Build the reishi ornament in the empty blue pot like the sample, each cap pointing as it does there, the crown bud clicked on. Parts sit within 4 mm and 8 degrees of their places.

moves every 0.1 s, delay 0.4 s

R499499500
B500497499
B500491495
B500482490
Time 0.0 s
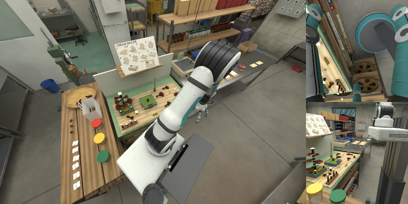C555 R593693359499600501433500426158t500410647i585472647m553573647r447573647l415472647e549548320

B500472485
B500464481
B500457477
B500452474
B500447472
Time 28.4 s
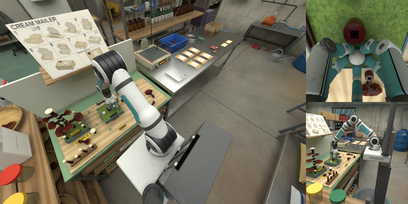C555 R412698380500600500525500597029t500477646i521493646m513518646r487519646l478493646e462560331

Ri501499500m501501500r499501500l499500500
hold
R502499500
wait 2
R501499499
hold
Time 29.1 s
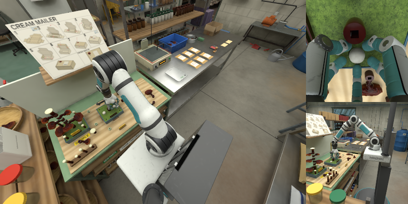C555 R412698380500600500525500597041t500472646i527491646m517523646r483523646l473491646e462560331

hold
R500493500500499500500t500496500i503499500m502503500r498503500l497499500
R498485498500497501500
R492474491500493502500r498502500l497499500
R484468482499488502500
R474473472499485502500
R467483464499484503500
R464494459498483503500
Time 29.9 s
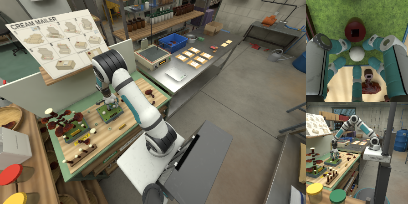C555 R411694379499600500521500598047t500468646i529490646m518525646r482525646l471491646e464557328

R465502458498483503500
R467512459498483503500
R470521461498483503500
R476527465498484503500
R482529471498486503500
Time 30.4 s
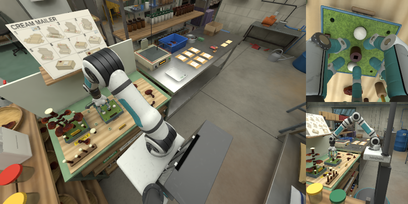C555 R395684362495600497493502600048t500468646i530490646m519526646r481526646l470490646e460554319

R489523480498491503500
R494514488499496502500
R498505495
hold
R502499500
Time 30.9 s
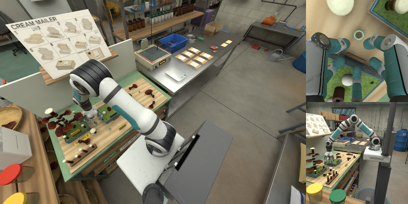C555 R381697343492599493465504593048t500468646i530490646m519526646r481526646l470490646e449562316

hold
Ri499501500m500499500r501499500l501500500
R501502501t500504500i496502500m498497500r503496500l505501500
R502506501
R502512500i496501500m497497500r503496500l505502500
R502515500t500504500i496501500m497496500r503497500l504502500
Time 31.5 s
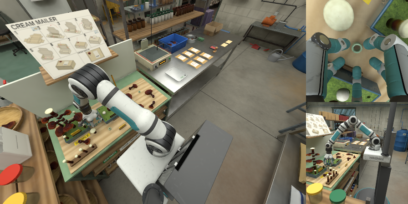C555 R379700341491599492463504593048t500468646i530490646m519526646r481526646l470490646e448563315

R501513500t500507500i493502500m495494500r504495500l506502500
R501508501t500510501i491503500m494492500r505493500
R502504500t500509501i495501500m497496500r503496500l505502500
Rt500504500i495502500m497496500r503496500l505502500
Ri498500500m499498500r501499500l503501500
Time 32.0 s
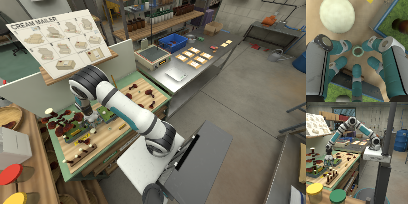C555 R380705341491599492463504593037t500473646i525492646m516522646r485521647l476492647e446567317

Rt500504498i494502498m497495498r503495498l505502498
Rt500505497i493502496m496494496r504494496l505502496
Rt500504498i495502497m497495497r504495497l504501497
Rt500504498i495502497m497495497l504501498
hold
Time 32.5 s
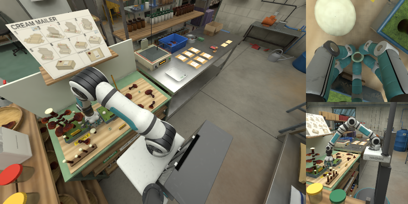C555 R380707341491599492463504593022t500481647i518494647m511516647r489516647l482494647e445568317

Rm497496498l503501499
hold
R501498500
R501493500
R503486499
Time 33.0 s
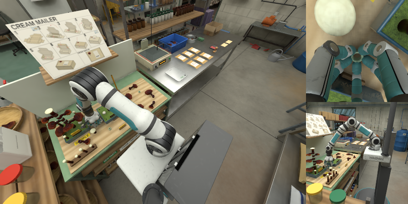C555 R380707341491599492463504593019t500483646i517494646m510515646r489514646l484495645e445568317

R509477494500501500500
R517471487500502500500
R526473478500502500500
R534482472500503500500
R537498469499503500500
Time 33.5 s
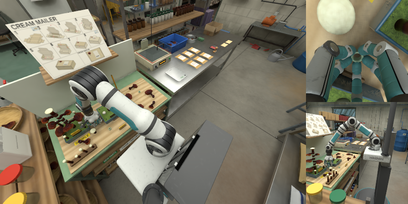C555 R380704341491599492463504593019t500483646i517494646m510515646r489514646l483495646e448563315

R535513471499503499500
R526523479r505496497
R516525487500501500500
R509521494
R504513498
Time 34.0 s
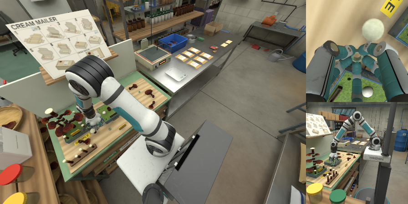C555 R395696327490599492468504595019t500483646i517494646m510515646r489514646l483495646e457552308

R502506500
hold
hold
hold
Rt500502499i497501499m498498499r502498499l501500499
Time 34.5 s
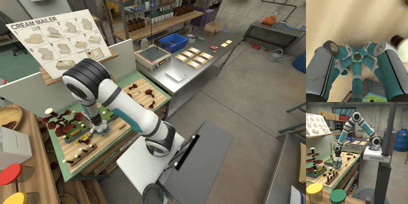C555 R401707322491599492469504595019t500483646i517494646m510515646r490514646l483495646e453555309

R501500500t500501500i499500500m500499500r500499500l501500500
Rt500499500i501500500m500501500r500501500l499500500
R501500500m501501500r500501500
Rt500499500i501500500r500501500l499500500
Rt500498500i501499500m501501500r499501500l498499500
Rt500495500i505498500m503504500r497504500l495498500
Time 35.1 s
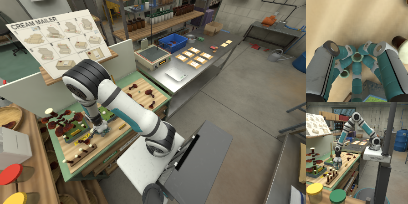C555 R401707322491599492469504595021t500482646i517494647m511515647r489515647l483495646e453555309

Rt500491500i508497500m505507500r495507500l491497501
Rt500489500i511497500m507509500r493509500l489496501
hold
Rt500495500
hold
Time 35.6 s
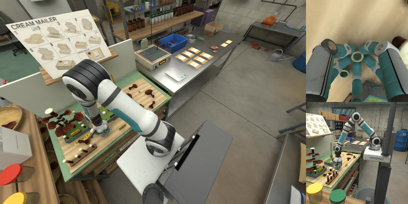C555 R401707322491599492469504595030t500477646i521493646m514519646r486519647l478493646e453555309

R501495500
R501489500t500499500i501500500r499501500l499500500
R505480502500498500500t500496500i505498500m502503500r498504500l496499500
R511473505501495499500t500492500i508497500m504506500r496506500l492498500
R522473510502490498500t500490500i510497500m506508500r494509500l490497500
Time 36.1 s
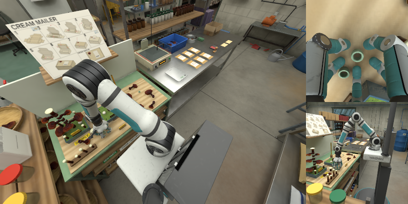C555 R401707322491599492469504595047t500468646i530490646m519526647r481525647l470490647e453555309

R535477515503486497500t500490500i509497500m506508500r494508500l490497500
R545486519503484496500
R548495519504484496500
R546502517504484497500
R541505514504486498500i501500500
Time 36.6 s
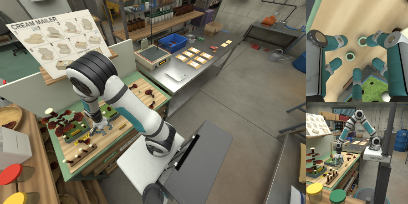C555 R410695326494600494457503590067t500458646i539487646m524533647r476533647l461487647e464546307

R532506510503490498500
R521504506501494499500
R511502503
R505500501
hold
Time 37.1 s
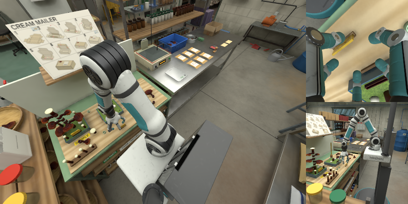C555 R432695334499600499435500576074t500455646i542486646m526536647r474536647l457486647e472542310

hold
R501503500501500499500t500501500i499500500r500499500l501500500
R502507501t500503500i495501499m497496499r503496499l505501499
R501512501t500501500i499500500m500499500r500499500l501500500
R501515501t500502499i497501499m498497499r502497499l504501499
R502513500t500506499i492503498m495492498r506492498l509503498
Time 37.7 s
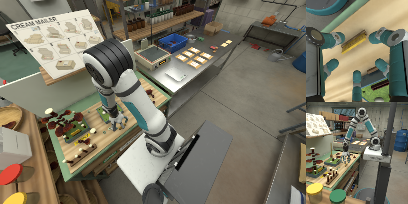C555 R435696335500600500433500574074t500455646i543486646m526536647r474536647l457486647e472543311

R502509500t500502500i498501500m499498500r502498500l502501500
Rt500503501i498501501m499498501r501498501l502501501
Rt500500501m500500501r500500501l501500500
Rt500505499i491502498m495493498r505493498l509503498
R501500500t500510496i485505494m490488494r510487494l516505494
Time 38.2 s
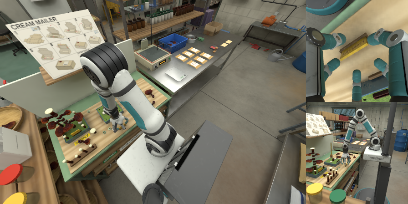C555 R435703336501600500433500574062t500460645i537488645m523531645r478530645l463488645e467547314

Rt500510496i484505494m491488494r509488494l516505494
Rt500497502i500499501m504505503r496506503l499498501
Ri501497502m507510505r493510505
Ri500496501l499496501
Rt500498501
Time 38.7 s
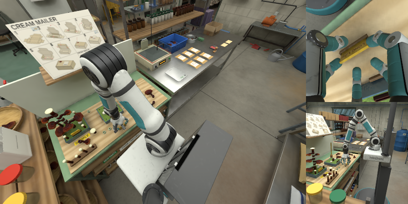C555 R435704336501600500433500574043t500467644i536490645m517523643r484522643l465491646e467547314

hold
Rr499501500l501499500
R502496500l501500500
R502491500i498500500
R499482502499500499500i498501500l502501500
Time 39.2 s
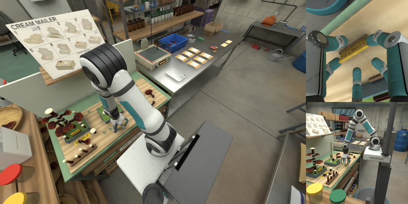C555 R435704336501600500433500574059t500462647i537487647m522530647r478530647l463487647e467547314

R495472506497500497500
R489465513494500494500
R483462520491500492500
R477465527489500491500i498501499l502501499
R472472531489500490500l503501499
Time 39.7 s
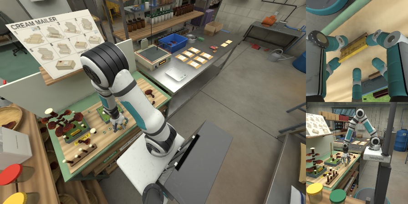C555 R434698336502600499433502574060t500462647i537487647m522531647r478531647l463487647e471543312

R469485534490500490500
R468501536490500491500i497501499
R472515533491501491500
R479524525492500493500
R487524515494500495500
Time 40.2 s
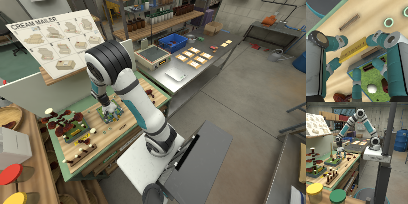C555 R423681349517597482435525572060t500462647i537488647m522531647r478531647l463488647e467549319

R495518506
R500510501l503501499
Ri497500500
hold
R501499500
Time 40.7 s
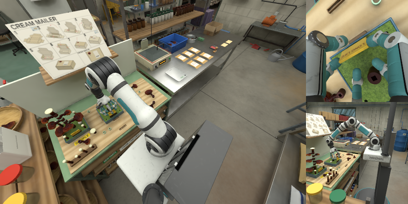C555 R412690361530590468440544567060t500462647i537489647m522531647r478531647l463488647e454569331

Rl503500499
R501500500i496500499
R502501501500499501500
R502501501499499501500
R501501501
